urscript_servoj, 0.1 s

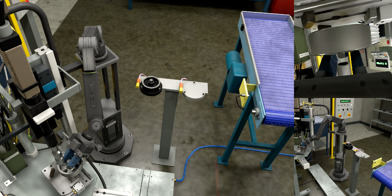R joints 30 61 82 -98 41 135, 502 -418 118, 13 -82 -55, 99 16 0, 28. Camera 1111 -502 1056, -54 43 -72, 60 80 2
servoj([0.5229, 1.0688, 1.4316, -1.7149, 0.7124, 2.3514])
rq_move(180)

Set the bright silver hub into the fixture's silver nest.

servoj([0.5211, 1.0653, 1.4312, -1.7143, 0.7162, 2.3503])
rq_move(255)
